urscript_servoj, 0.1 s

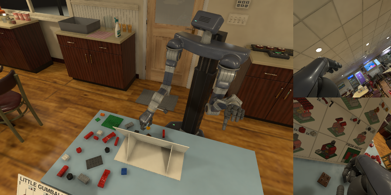R joints -17 22 -8 87 -14 -76 27, 536 -55 61, -1 0 -100, 100 -4 -1, 12, tips 17 27 106, 18 65 107, 6 43 74, -10 40 65, -21 39 59. L joints 25 6 17 130 43 -39 -31, 467 390 395, 89 24 -38, -36 -9 -93, 96, tips 15 12 123, 21 -106 124, 4 -106 125, -13 -107 122, -28 -104 102. Torso joints 537. Base. Camera 1125 477 955, -58 -53 -61, -69 72 3
servoj([-0.2933, 0.3884, -0.1411, 1.5229, -0.2364, -1.3341, 0.4671]) # right
rq_move(223) # right
set_thumb([0.017, 0.027, 0.106]) # right
set_index([0.018, 0.065, 0.107]) # right
set_middle([0.006, 0.043, 0.074]) # right
set_ring([-0.010, 0.040, 0.065]) # right
set_little([-0.021, 0.039, 0.059]) # right
servoj([0.4287, 0.1123, 0.2928, 2.2762, 0.7569, -0.6851, -0.5418]) # left
rq_move(0) # left
set_thumb([0.015, 0.012, 0.123]) # left
set_index([0.021, -0.106, 0.124]) # left
set_middle([0.004, -0.106, 0.125]) # left
set_ring([-0.013, -0.107, 0.122]) # left
set_little([-0.028, -0.104, 0.102]) # left
set_torso([0.537])
set_base([0.000, 0.000, 0.0000])

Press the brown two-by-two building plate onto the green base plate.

servoj([-0.3226, 0.3940, -0.1522, 1.4457, -0.2638, -1.2684, 0.5379]) # right
rq_move(222) # right
set_thumb([0.017, 0.027, 0.107]) # right
set_index([0.017, 0.066, 0.108]) # right
set_middle([0.006, 0.044, 0.075]) # right
set_little([-0.021, 0.040, 0.059]) # right
servoj([0.4290, 0.1121, 0.2929, 2.2762, 0.7578, -0.6850, -0.5423]) # left
set_base([0.000, 0.000, 0.0002])
